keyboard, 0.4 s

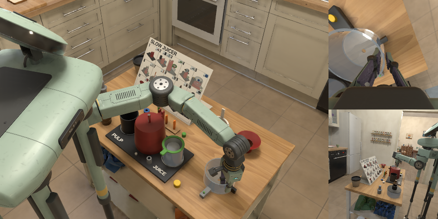R 241 1047 642, 0 100 0, 24 0 -97, 13. Base. Camera 1100, 0 70 72, 100 1 0

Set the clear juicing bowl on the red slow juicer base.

> x13
